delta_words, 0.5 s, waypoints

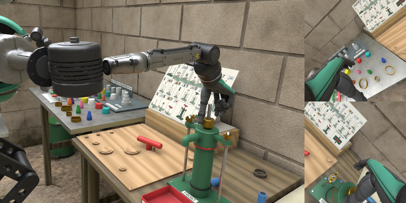R 196 250 750, 1 100 -1, 69 0 73, 90, tips 15 -9 123, 24 97 126, 6 96 125, -10 40 66, -21 39 60. L -440 258 1293, 0 100 0, -81 0 -59, 96, tips 15 12 123, 21 -106 124, 4 -106 125, -12 -107 122, -28 -104 102. Camera 501, 2 27 96, 100 -6 0

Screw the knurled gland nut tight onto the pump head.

R right 30 down 1 away 19 tipaway 0 close 10t499510502i500500500m500500500r500500500l500500500 L down 1 away 2 tipaway 0
